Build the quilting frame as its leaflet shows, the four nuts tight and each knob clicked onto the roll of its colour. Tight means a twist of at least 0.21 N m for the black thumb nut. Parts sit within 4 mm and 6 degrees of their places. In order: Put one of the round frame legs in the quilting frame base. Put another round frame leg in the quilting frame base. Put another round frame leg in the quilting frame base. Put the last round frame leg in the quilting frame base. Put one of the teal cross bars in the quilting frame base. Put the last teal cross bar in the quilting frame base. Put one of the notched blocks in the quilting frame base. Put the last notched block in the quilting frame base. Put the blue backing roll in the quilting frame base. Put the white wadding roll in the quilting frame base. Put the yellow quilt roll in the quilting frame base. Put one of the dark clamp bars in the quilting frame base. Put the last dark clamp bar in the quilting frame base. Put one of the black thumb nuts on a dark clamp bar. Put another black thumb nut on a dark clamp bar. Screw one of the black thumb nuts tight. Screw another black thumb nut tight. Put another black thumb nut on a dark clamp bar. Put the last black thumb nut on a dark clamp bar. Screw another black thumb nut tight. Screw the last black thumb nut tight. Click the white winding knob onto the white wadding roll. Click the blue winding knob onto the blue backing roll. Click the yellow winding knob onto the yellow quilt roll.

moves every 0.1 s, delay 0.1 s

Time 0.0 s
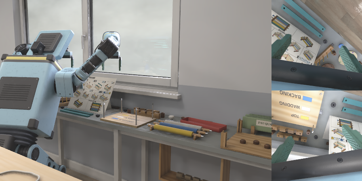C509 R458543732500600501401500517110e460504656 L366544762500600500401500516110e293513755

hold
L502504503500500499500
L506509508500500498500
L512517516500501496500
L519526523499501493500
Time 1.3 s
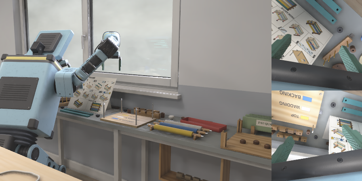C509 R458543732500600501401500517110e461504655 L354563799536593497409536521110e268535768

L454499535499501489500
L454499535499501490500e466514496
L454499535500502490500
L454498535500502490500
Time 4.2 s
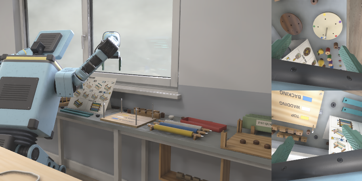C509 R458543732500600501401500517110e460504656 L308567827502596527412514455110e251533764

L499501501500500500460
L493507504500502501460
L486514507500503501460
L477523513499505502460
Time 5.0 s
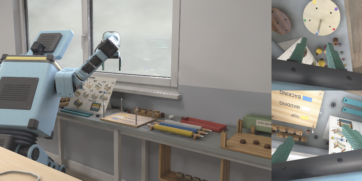C509 R458543732500600501401500517110e460504656 L289586837500597526405508469044e242543763

L457542524500509504500
L457542524500509504500
L458541523500510504500
L463539520500509503500
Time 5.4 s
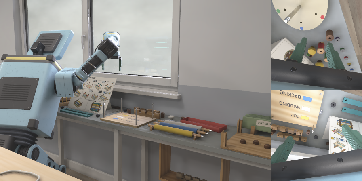C509 R458543732500600501401500517110e460504656 L269604848498597525401502484044e239552763

L471536517500507502500
L482529511501504502500
L492520505
L498509501500500500500
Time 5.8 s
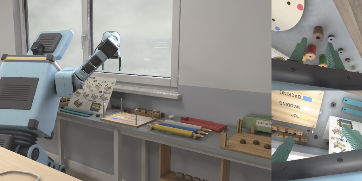C509 R458543732500600501401500517110e460504656 L260617852497597526400500491044e241559765

hold
hold
hold
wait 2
L500506501
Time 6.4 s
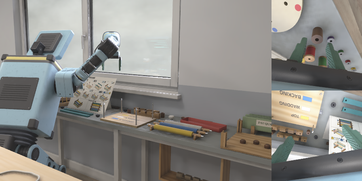C509 R458543732500600501401500517110e460504656 L260618852498597525400500491044e241559765

L500513501
L500515500501500500500
L500513500
L500508500
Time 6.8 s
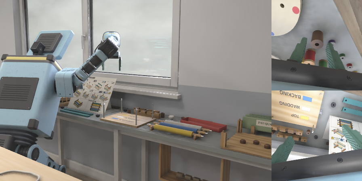C509 R458543732500600501401500517110e460504656 L260623853498596526400500491044e241562765

hold
hold
L500500500500500500460
L500500500500500500460
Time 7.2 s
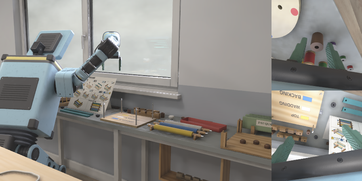C509 R458543732500600501401500517110e460504656 L260624853498596526400500491044e241562765

L500500500500500500463
hold
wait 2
L500493500
L500485500
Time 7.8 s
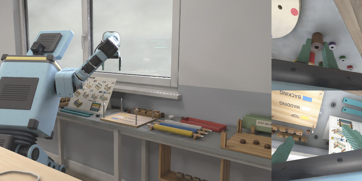C509 R458543732500600501401500517110e460504656 L260624853498596526400500491025e241562765

L500474500
L500467500
L500465500
L500468500
